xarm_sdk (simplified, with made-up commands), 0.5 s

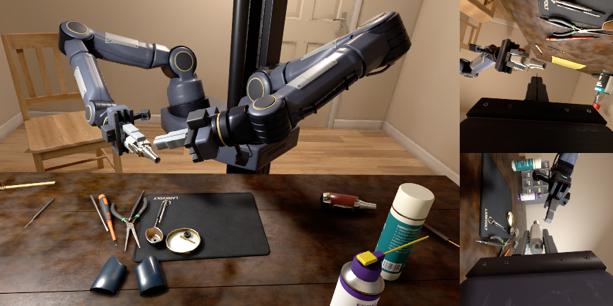R 480 139 128, 18 98 0, 0 0 100, 26. L 485 224 167, 46 -82 -35, 80 55 -24, 1. Camera 842 681 454, -69 -55 -47, -64 76 6
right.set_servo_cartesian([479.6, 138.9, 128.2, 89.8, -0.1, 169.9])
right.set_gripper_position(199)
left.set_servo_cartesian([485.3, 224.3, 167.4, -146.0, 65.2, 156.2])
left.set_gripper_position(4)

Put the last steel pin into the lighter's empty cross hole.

right.set_servo_cartesian([479.7, 139.1, 128.3, 89.8, -0.1, 169.9])
right.set_gripper_position(4)
left.set_servo_cartesian([470.8, 198.7, 170.1, -141.5, 84.6, 158.3])
left.set_gripper_position(20)
